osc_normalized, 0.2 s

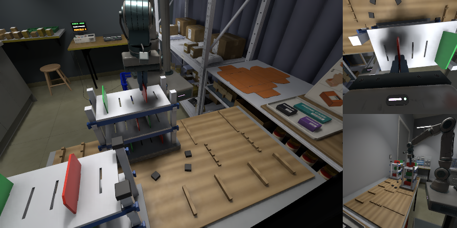R 379 -149 1140, -10 -4 -99, -10 -99 5, 3. Base. Camera 881 -272 1420, -70 33 -63, 44 90 -1

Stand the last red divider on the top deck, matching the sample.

[-0.007, -0.005, -0.014, 0.000, 0.000, 0.000, 1.00, 0.000, 0.000, 0.000]
